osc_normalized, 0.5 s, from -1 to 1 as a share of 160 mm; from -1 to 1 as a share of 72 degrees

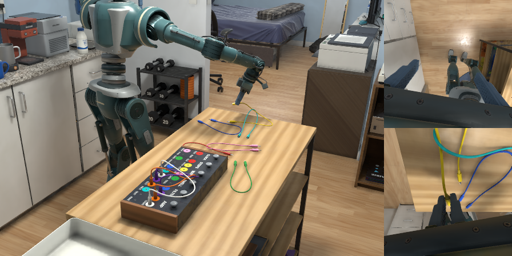R 320 -514 898, -23 31 -92, -81 -59 0, 11. L 331 251 1273, 0 0 -100, 0 -100 0, 110. Base. Camera -1278 -1644 1621, 68 61 -41, 67 -74 1

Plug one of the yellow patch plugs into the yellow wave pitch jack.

[0.105, -0.158, 0.811, -0.290, -0.211, -0.008, 0.98, 0.000, 0.000, 0.000, 0.000, 0.000, 0.000, -1.00, 0.000, 0.000, 0.000]
